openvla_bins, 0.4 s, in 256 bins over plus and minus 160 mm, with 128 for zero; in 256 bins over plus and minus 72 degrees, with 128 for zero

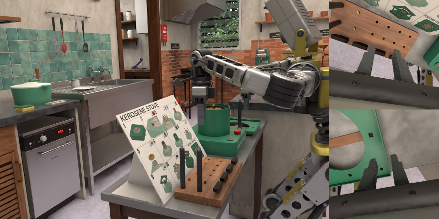R 480 -12 1666, 4 98 20, 45 -20 87, 26. L 129 35 977, 4 98 20, 28 -21 94, 32. Base. Camera 1207, -4 -98 -20

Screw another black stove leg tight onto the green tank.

128 128 128 128 128 128 61 96 145 78 127 98 122 74 128 128 128
